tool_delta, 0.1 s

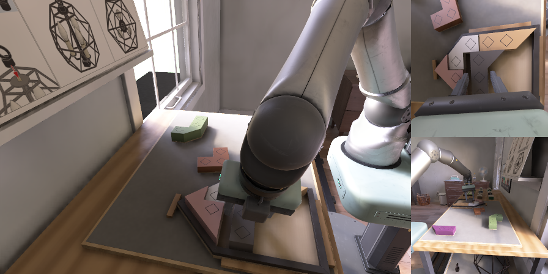R 63 339 295, -7 93 35, 97 14 -18, 50. Base. Camera 392, -1 53 85, 100 2 0

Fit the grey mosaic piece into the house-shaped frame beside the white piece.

R500498497514500499500 B500500500
